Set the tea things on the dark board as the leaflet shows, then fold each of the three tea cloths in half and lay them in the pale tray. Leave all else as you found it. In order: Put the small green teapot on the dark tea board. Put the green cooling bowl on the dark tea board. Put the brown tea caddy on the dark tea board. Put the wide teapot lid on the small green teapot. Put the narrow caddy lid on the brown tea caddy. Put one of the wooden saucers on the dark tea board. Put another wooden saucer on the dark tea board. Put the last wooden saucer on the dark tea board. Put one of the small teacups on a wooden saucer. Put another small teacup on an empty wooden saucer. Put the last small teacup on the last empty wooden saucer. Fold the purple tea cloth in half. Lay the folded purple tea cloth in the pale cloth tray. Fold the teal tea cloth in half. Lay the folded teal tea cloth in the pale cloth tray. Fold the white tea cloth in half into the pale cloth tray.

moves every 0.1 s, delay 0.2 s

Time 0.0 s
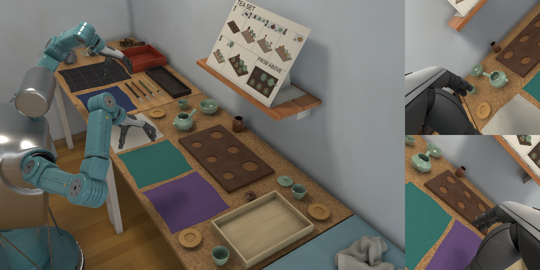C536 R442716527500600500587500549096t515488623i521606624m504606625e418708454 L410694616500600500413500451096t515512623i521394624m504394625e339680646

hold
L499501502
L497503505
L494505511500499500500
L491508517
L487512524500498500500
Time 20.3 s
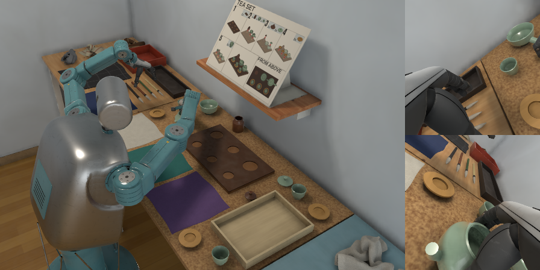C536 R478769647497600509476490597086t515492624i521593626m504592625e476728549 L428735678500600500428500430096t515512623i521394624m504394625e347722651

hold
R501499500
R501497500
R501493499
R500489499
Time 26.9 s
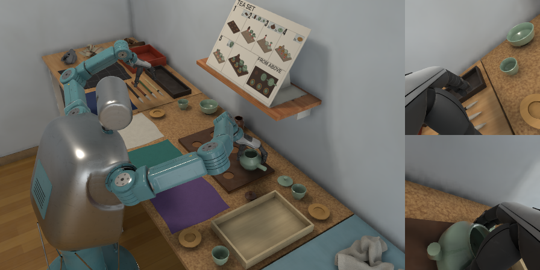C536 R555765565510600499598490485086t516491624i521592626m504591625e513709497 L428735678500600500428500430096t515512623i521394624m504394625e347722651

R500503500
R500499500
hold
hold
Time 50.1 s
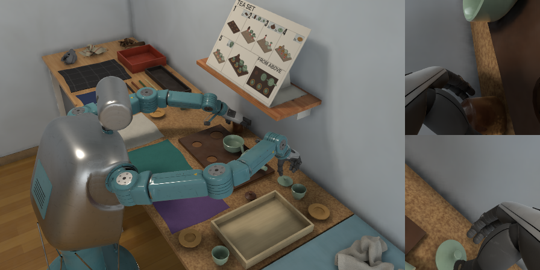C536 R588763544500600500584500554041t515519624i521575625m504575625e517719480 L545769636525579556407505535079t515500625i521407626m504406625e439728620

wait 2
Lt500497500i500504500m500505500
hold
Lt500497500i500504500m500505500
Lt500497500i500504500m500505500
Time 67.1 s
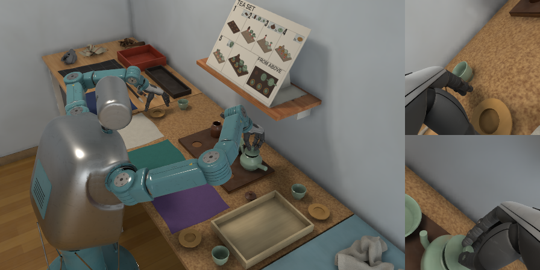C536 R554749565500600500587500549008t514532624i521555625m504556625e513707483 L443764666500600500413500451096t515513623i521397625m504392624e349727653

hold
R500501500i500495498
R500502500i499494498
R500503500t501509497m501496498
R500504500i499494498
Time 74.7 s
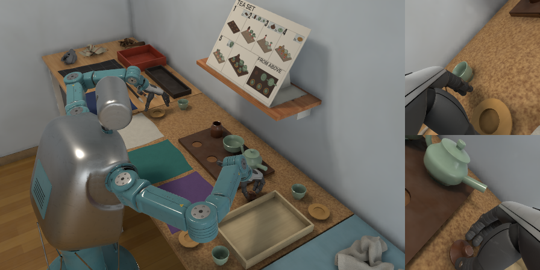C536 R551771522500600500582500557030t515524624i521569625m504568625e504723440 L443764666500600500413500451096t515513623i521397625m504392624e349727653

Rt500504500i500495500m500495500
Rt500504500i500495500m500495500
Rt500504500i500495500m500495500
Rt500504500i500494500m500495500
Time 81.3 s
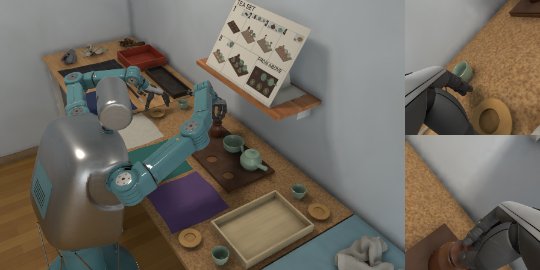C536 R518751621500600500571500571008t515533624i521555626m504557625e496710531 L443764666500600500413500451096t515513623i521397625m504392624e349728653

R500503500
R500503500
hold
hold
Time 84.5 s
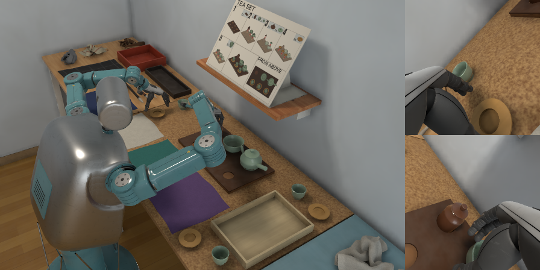C536 R512748594500600500562499578052t515513624i521580625m504581625e510706502 L443764666500600500413500451096t515513623i521397625m504392624e349728653

R497502457499492501500t500498500i500502500m500502500e504503456
R498502457499492500500t500494500i500506500m500506500
R497502456499492500500t500498500i500502500m500502500
R498503456499492501500t500494500i500505500m500505500
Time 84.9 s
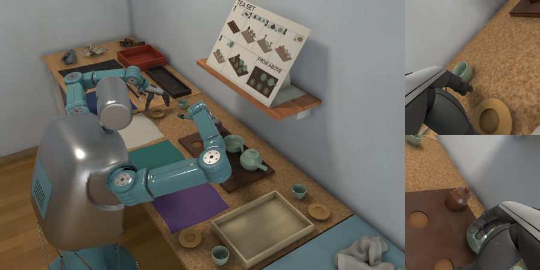C536 R510748578500600501555499583061t515509624i521585625m504585625e514708484 L443764666500600500413500451096t515513623i521397625m504392624e349727653

R499503457499491501500t500498500i500502500m500502500
R499502457500491500500t500494500i500505500m500505500
R498502457500492500500t500497500i500502500m501502500
R498502457499492501500t500495500i500505500m501505500
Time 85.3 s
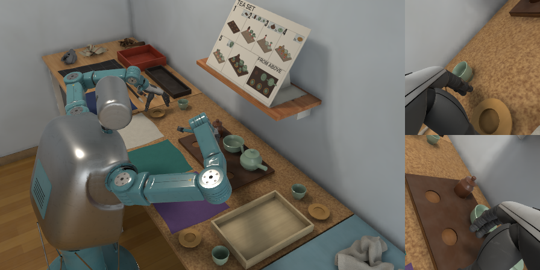C536 R509749557501600500543500590071t515504624i521590625m504590625e513712464 L443764666500600500413500451096t515513623i521397625m504392624e349727653

R499502457499492501500t500497500i500503500m500503500
R499503457499492500500t500495500i500505500m500505500
R498503457500492500500t500497500i500502500m500503500
R498502457500491500500t500496500i500504500m500505500
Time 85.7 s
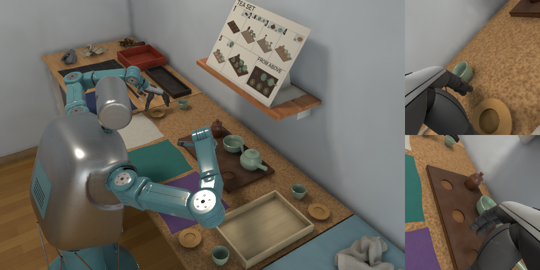C536 R508750541500600500533499594079t515500624i521594625m504594625e507718445 L443764666500600500413500451096t515513623i521397625m504392624e349727653

R499502457499491501500m500503500
R499502457499492501500t500496500i500504500m500504500
R499502457499492500500
R498502457499492500500t501497500i500504500m500504500
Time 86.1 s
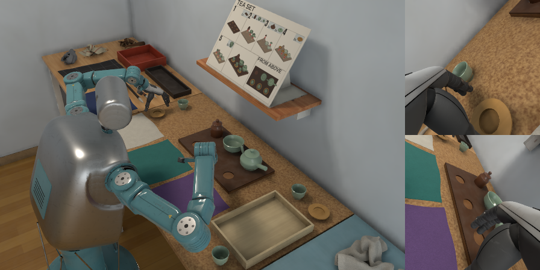C536 R508751521500600501520499598090t515495624i521599625m504599625e495725429 L443764666500600500413500451096t515513623i521397625m504392624e349727653

R498503457499491500500t501498500e470515478
R497504458500491500500t500497499i500503499m500504500e471518481
R495505459500491500500
R491507461499490500500t500497499i500503499m500503500
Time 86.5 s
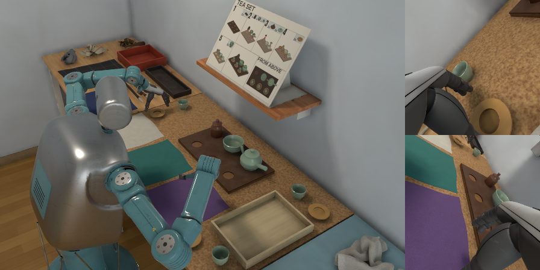C536 R507752503500600500508500600096t515491624i521604625m504603626e482731418 L443764666500600500413500451096t515513623i521397625m504392624e349727653

R489510462499490500500
R487512465499490501500
R485513468499490501500
R484513472499490500500e475514494
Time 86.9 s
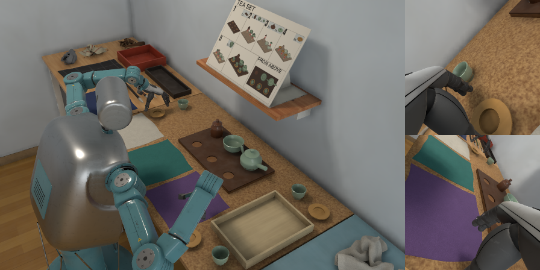C536 R504755486501600501494499600096t515488623i521605624m504606626e469737411 L443764666500600500413500451096t515513623i521397625m504392624e349727653

R485512475500491500500e479515497
R487510479500492500500e483510499
R489509483499493500500
R491508487499495500500
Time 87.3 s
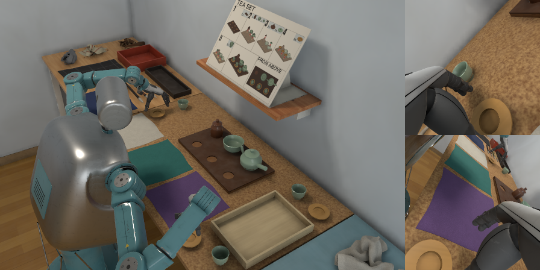C536 R497760474500600501480499598096t515488623i521606624m504607626e458743409 L443764666500600500413500451096t515513623i521397625m504392624e349727653

R493506489500496500500
R495504493
R497502496499499501500
R499501498499499501500
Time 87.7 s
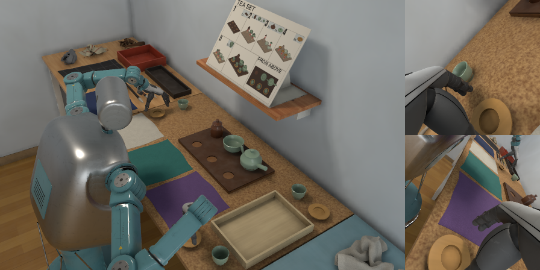C536 R494764468501600501472500596096t515488623i521606624m504607626e452745408 L443764666500600500413500451096t515513623i521397625m504392624e349727653

hold
hold
R500500500
hold
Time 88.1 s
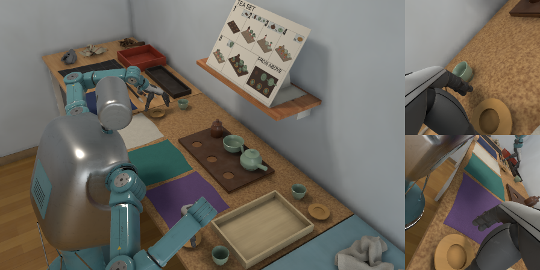C536 R493764466500600500471500596096t515488623i521606624m504607626e451745408 L443764666500600500413500451096t515513623i521397625m504392624e349727653

R500501500
R500502500 L500502500
R500504500m500499500 L500504500t500499500i500497499m500501501
R500506500 L500507500
R500509500t500502501i500498501 L500509500i500498500m500502501
R500511500t500506502i500496501m500498500 L500511500m500501500
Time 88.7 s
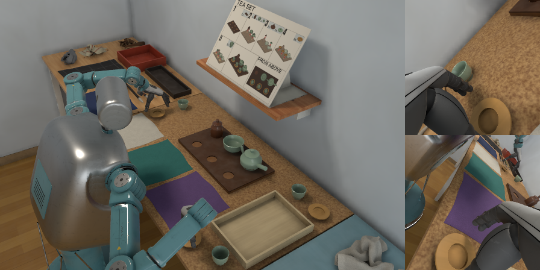C536 R493765466500600500471500596096t515488623i521606624m504607626e450746408 L443765666500600500413500451096t515513623i521397625m504393625e349727653

R500511500t500501500i500499500m500499500 L500511500t500499501m500501500
R500510500 L500511499m500501500
R500509500t500498500e498505500 L500510499i500501501
R500508501 L500508500
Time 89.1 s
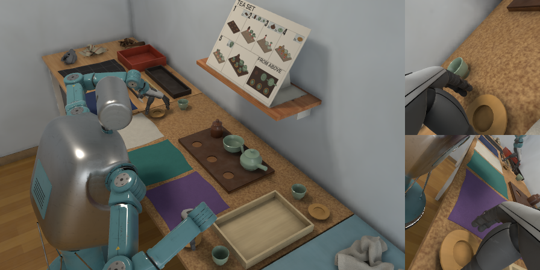C536 R493770466500600500471500596096t515490624i521603625m504605626e449746408 L443770666500600500413500451096t515512623i521395624m504394625e349728653

R500505500 L500505500i500501500
R500503500 L500503500
R500502500
L500501500
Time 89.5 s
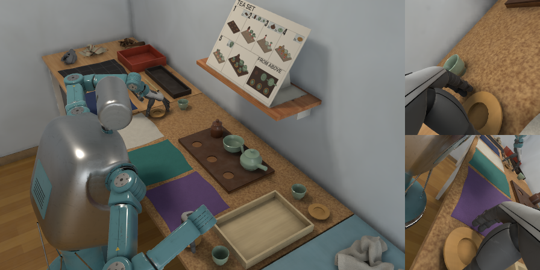C536 R493773466500600500471500596096t515489623i521604624m504605626e448747408 L443773665500600500413500451096t515511623i521397625m504395625e349729653

hold
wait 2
Rt500503501i500491501m500496500 Lt500492501i500509501m500505500
hold
Rt500503501m500496500 Lt500493501i500507501m500505500
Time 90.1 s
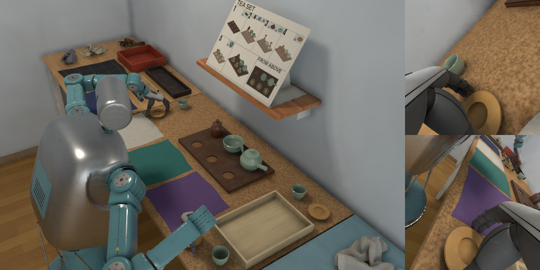C536 R493773466500600500471500596096t515489623i521604624m504605626e448747408 L443773665500600500413500451096t515511623i521396624m504395625e348729653

Rt500505500i500495500m500496500 Lt500495500i500506500m500505500
Ri500495500m500496500 Lt500496500m500505500
Rt500504500i500495500m500496500 Lt500496500i500504500m500505500
Rt500504500i500495500m500495500 Lt500496500i500505500m500505500
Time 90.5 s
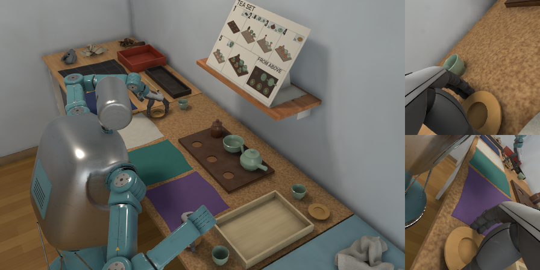C536 R493773466500600500471500596087t515495625i521593625m504599625e448747408 L443773665500600500413500451082t516501625i521407625m504402625e348729653

Rt500505500i500495500m500495500 Lt499500500i500501500m500505500
Rt500505500i500495500m500495500 Lm500505500
Rt500499500i500499500m500495500 Lm500505500
Rm500495500 Lm500505500
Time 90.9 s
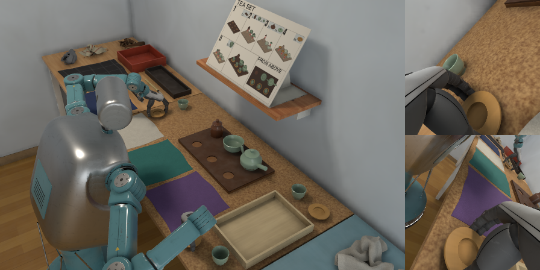C536 R493773466500600500471500596077t515499624i521588625m504594625e448747408 L443773665500600500413500451077t515500624i521409625m504408625e348729653

Rm500495500 Lm500505500
Rm500495500 Lm499500500
Rm500495500 Lt501494501i500504501m500501500
Rt500501500m500500499 Lt501489501i500507501m500502500
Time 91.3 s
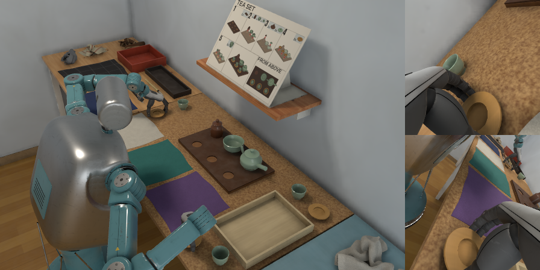C536 R493773466500600500471500596076t515497624i521588625m504588625e448747408 L443773665500600500413500451075t515501624i521409625m504413625e348729653

Rt500506501i500496500m500499500 Lt501487501i500508501m500504500
Rt500512501i500493500m500498499 Li500508500
Rt500513501i499492500m500496500 Lt500488501
hold
Rt500512501i499492500m500495500
hold
Ri500492500
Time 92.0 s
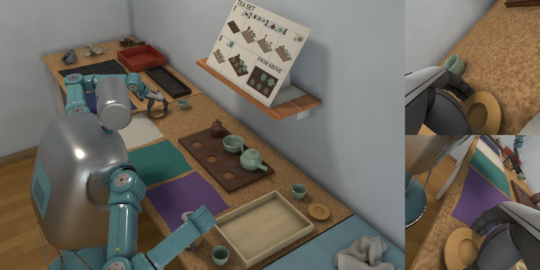C536 R493773466500600500471500596072t515500625i521586625m504587625e448747408 L443773665500600500413500451072t515499625i521411626m504413626e348729653

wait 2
R500497500 L500498500
R500494500 L500495500
R499489501 L501490499
R499485502 L501486498
R499482506 L503484496500501500500
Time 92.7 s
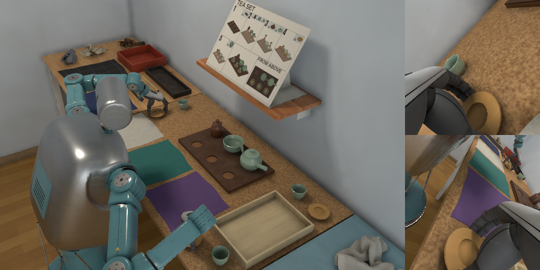C536 R493772466500600500471500596072t515500625i521586625m504586625e448747408 L443772665500600500413500451072t515499625i521411626m504413626e349729653

R499482511 L506484493500502500500
R500487520 L511489486500504501500
R501493528e522495503 L516494480500505500500e515492504
R502497533 L518498477500506500500
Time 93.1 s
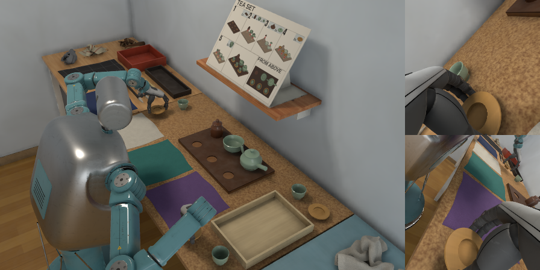C536 R492765469500600500471500596072t515500625i521586625m504586625e451745408 L444766664500600500412500452072t515499625i521411626m504413626e350728653

R503498534 L519500476500507500500
R504499534501501500500 L520501476500507500500t499489500m501504499
R506499534501502500500 L520500476500507500500
R508499532500503499500 L519500475500507500500
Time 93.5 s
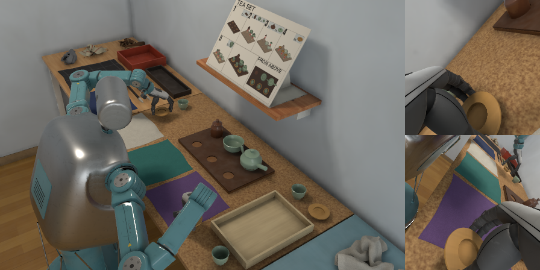C536 R493763482500600500471500596072t515500625i521586625m504586625e462741410 L451765655500600500408500460072t515499625i521411626m504413626e357725655

R511500532500504499500 L519500475500507500500
R514501531501505500500 L520500476499507499500
R516501530501506500500 L520500476499507499500e522496501
R517501529501506500500 L519500476500507500500e524494500
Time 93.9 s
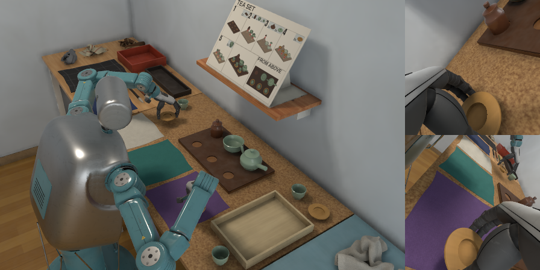C536 R496763496500600499475501597072t515500625i521586625m504586625e474735414 L460765644500600500405500469072t514499624i521411626m504413625e366724656

R519501529500507500500 L519500476500507500500e525494499
R519501529500507499500 L519500476500507500500t501488501i499507500
R519501529501507499500 L519500476500507500500
R519501529501507500500 L520500475500507500500
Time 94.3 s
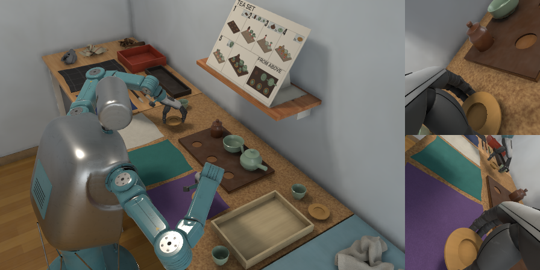C536 R503763508499600500484500599072t515500625i521586625m504586625e486731420 L468765634500600500402500479072t514499624i521411626m504413625e376722656

R519501529500507500500 L520500475500507499500
R519501530500506499500 L520500476500507499500
R518501529501507499500e519489523 L519500476500507500500
R518501529501507500500 L519500476500507500500
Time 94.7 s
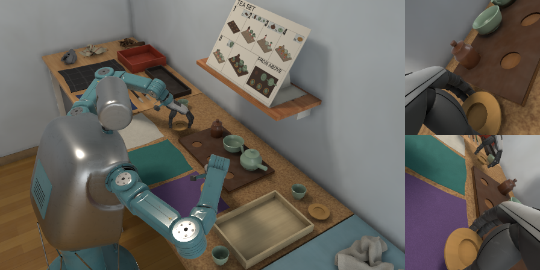C536 R511764521500600500494500600072t515500625i521586625m504586625e496727429 L476765624500600500401500489072t514499625i521411626m504413625e387721655

R519500529500507500500 L519500476500507500500
R518502528500506500500 L519501477499506500500
R517501526500506499500 L518501478499506500500e522497491
R515501524501506499500 L515500480500506499500
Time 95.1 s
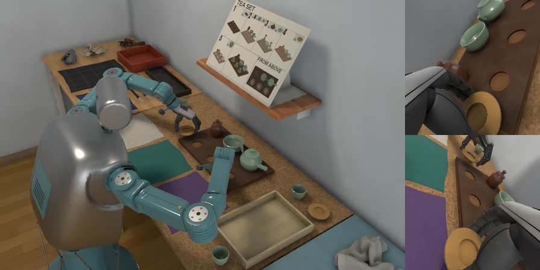C536 R519764533499600500503500600072t515500625i521586625m504586625e504723440 L485765614500600500400500499072t514499625i521411626m504413625e398721652

R514501522501505499500 L514499482500505499500
R512502518500504500500 L512501485500503500500
R510502515 L510502488500502500500t502488501m500503500
R507502511500501499500 L508503491
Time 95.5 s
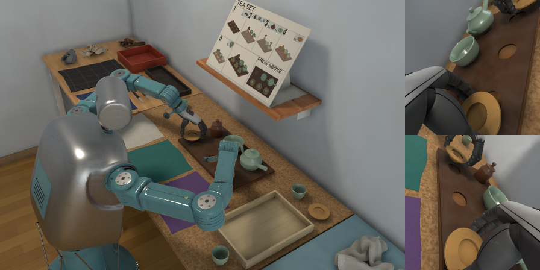C536 R526765544500600500511500599072t515500625i521586625m504586625e509721450 L491765605500600500400500508072t514499625i521411626m504413625e407720649

R506503509 L506503493
R504503506 L504502495
R503502503 L503501497
hold
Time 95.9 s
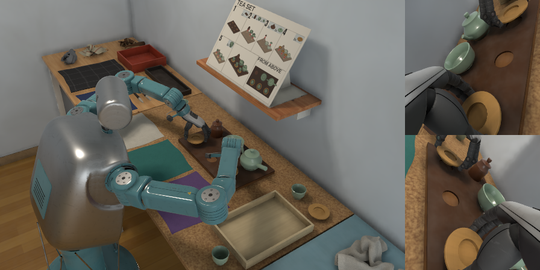C536 R529766549500600500514500599072t515500625i521586625m504586625e512721455 L495766601500600500400500509072t516499625i521411626m504413625e411721646

hold
hold
L500501500t500489500
R499501500 L500502500
R499503500e499497498 L500503500
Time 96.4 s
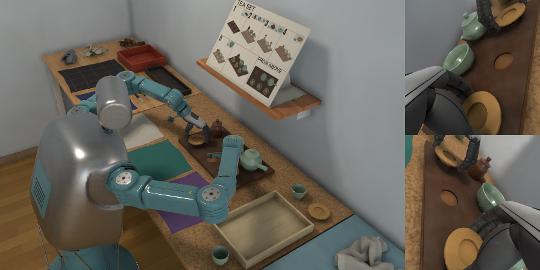C536 R530766550501600500514500599072t515500625i521586625m504586625e512721456 L496766600500600500400500509072t516499625i521411626m504413625e412721646

R498505500 L501504501
R499504501 L501505501
R499505501 L501505500
R500505500 L500505500
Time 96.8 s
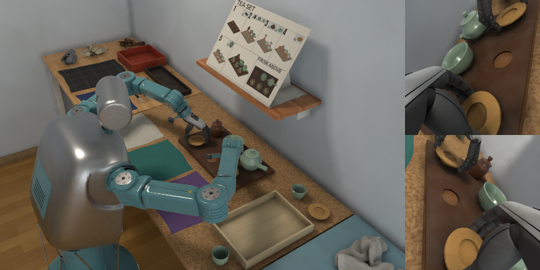C536 R529768550501600500514500599072t515500625i521586625m504586625e512720456 L496768601500600500400500509072t515499624i521411626m504413625e412722646

R500505500 L500505500
R500504500 L500504500
R500503500 L500503500t499489501
R500502500
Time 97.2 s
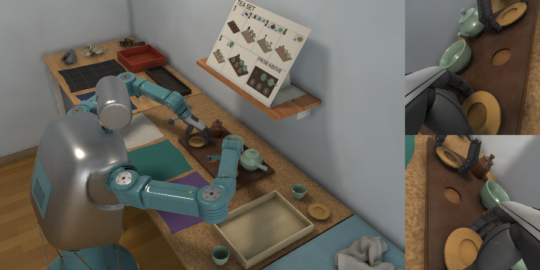C536 R529769550501600500514500599072t515500625i521586625m504586625e512721456 L496770601500600500400500509072t515499624i521411626m504413625e413723646

R500502500 L500502500
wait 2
Rt500509501i499494500m501496500 Lt500491500i500505500
Rt500503500i500498500m500499500 Lt500497500i500502500m500501500
Rt500499500i500501500m500501500 Lt500501500i500499500m500499500
Rt500499500i500501500 Lt500501500i500499500m500498500
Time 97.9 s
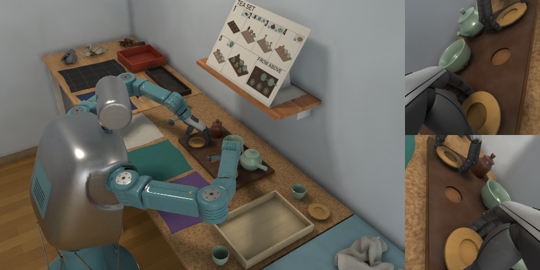C536 R529770550501600500514500599073t515499624i521586625m504587626e512722456 L496770601500600500400500509073t514500624i521411625m504413625e413723646

Rt500499500i500502500m500502500 Lt500502500i500498500m500497500
Rt500498500i500503500m500503500 Lt500502500i500497500m500497500
Rt500495500i500507500m500509500 Lt500505500i500493500m500491500
Rt500489498i500514500m500519500 Lt501510499i500488500m500482500
Rt500492498i500511500m500521499 L500501500t501507499m500481499
Rt501497499i500507499m500517498 Lt501503499m500484499
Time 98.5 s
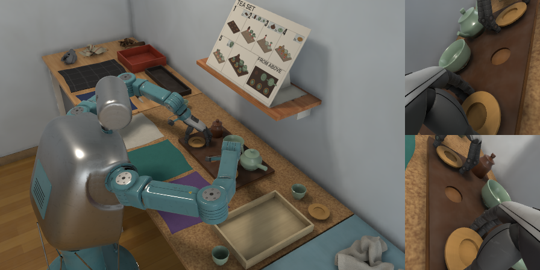C536 R529770550501600500514500599084t515493624i521592626m504592625e512722456 L496770601500600500400500509084t514505624i521405626m504408625e413723646

Rt500501500i500503499m500509498 Li500499500m500491499
Rt500502501m500499500
Rm500493501 Lm500503501
Lm500507501
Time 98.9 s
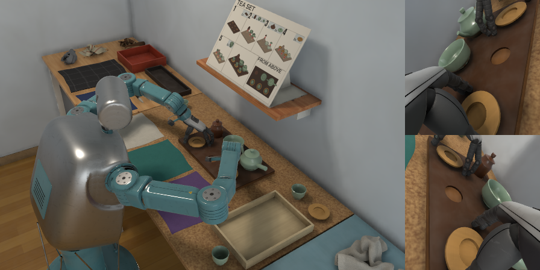C536 R529771550501600500514500599096t515489623i522603625m504612624e512722456 L496771601500600500400500509096t515510623i521396625m504389624e413723646

Rm500495501 Lm500508501
Lt500500501m500507501
Lm500505501
Lm500504501
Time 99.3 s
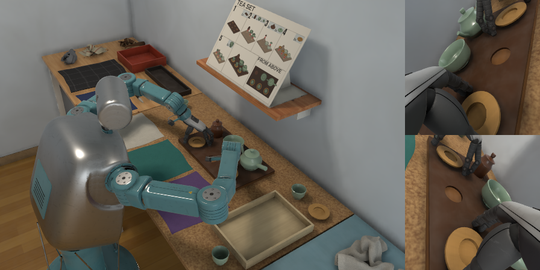C536 R529771550501600500514500599096t515490624i522604625m504605625e512722456 L496771601500600500400500509096t515510623i521397625m504394625e413723646

R500499500 L500499500
R500495500 L500496500m500503501
R500489500 L500490500
R500481500 L500482500m500499500e499488499
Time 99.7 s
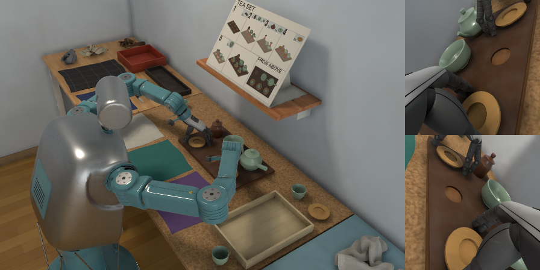C536 R529770550501600500514500599096t515490624i522604625m504604625e512722456 L496770601500600500400500509096t515510624i521397625m504397626e413723646

R502478496500503501500 L497479506500499500500
R507479490501506501500 L493481516500497500500
R512484483501510501500 L489486526500494500500t500499500i500501500
R515491477500514501500 L486492533500492500500
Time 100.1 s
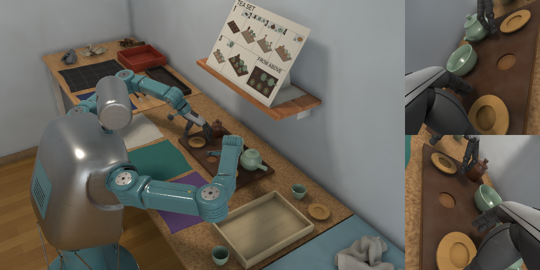C536 R530763549500600500517500599096t515490624i522604625m504604625e512720455 L495763602500600500400500508096t515510624i521397625m504397626e412720646

R517495474500516501500 L484496536500492500500t500499500i500501500m500501499
R519497474501516501500 L483498538500491501500e473499511
R519497474501516501500t500499500m500501500 L484497538500491501500t500499501m500501500e474497509
R519497473500516502500 L484497537500491500500i500501500
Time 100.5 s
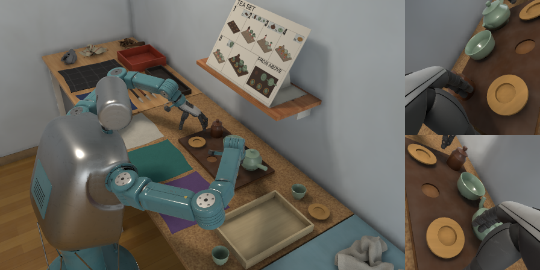C536 R536759539499600501536499593096t515490624i522604625m504604625e509720449 L489760616500600500400500498096t515509624i521398625m504398625e402719650

R518497473500516501500 L484498537500492500500t500498500m500501500
R518497473501517501500 L485498538500492500500i500501500
R519497474501517501500i500501500 L486498538501491500500t500498500i500502500
R520497474500516501500e493499489 L488498538501490500500i500501500m500501500
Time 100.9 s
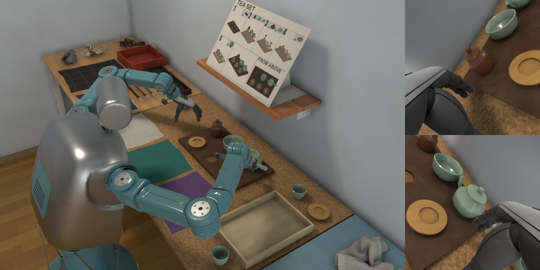C536 R544757528497600503557499582096t515489623i522604625m504604625e505721442 L482759632500600499401500485093t516507624i521399625m504399625e392719654

R521498476501516501500 L491499539500490500500i500501500m500502500
R522498477501516501500 L493500540500491500500
R524499478501516501500m500501500 L494501540500491501500t500499500i500501500m500502500e492499501
R526500481502516501500 L496502540500490501500
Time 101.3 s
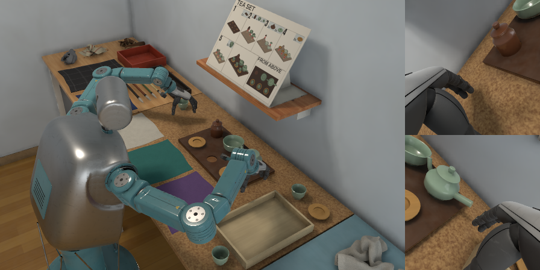C536 R553756518496600506575499566096t515489623i522605625m504604625e502722437 L478758648500600499404500471090t516506624i521401625m504400625e384721656

R528500482503516501500 L498501539501490500500t500497500i500502500m500501500
R529501484503516500500 L499502538501490500500t499499500i500501500
R529501484502516500500 L499502536500491500500t499499500i500501500m500501500
R530501485502516500500 L499502532500492500500
